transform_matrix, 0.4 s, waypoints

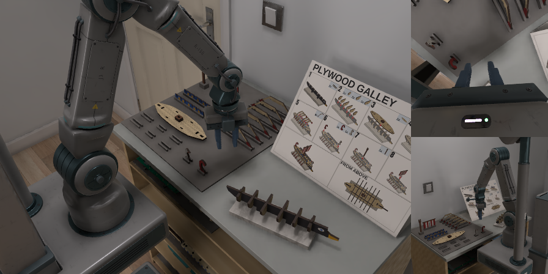R 433 -77 102, 1 -1 -100, 82 -58 1, 34. Base. Camera -158 -674 840, 50 58 -65, 73 -68 -5
matrix: 0.578 0.816 0.007 0.433 0.816 -0.578 -0.008 -0.077 -0.002 0.010 -1.000 0.102; gripper: 0.034
base: 0.000 0.000 0.000

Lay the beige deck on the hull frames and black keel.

matrix: 0.234 0.972 0.003 0.457 0.972 -0.234 -0.005 0.091 -0.005 0.004 -1.000 0.090
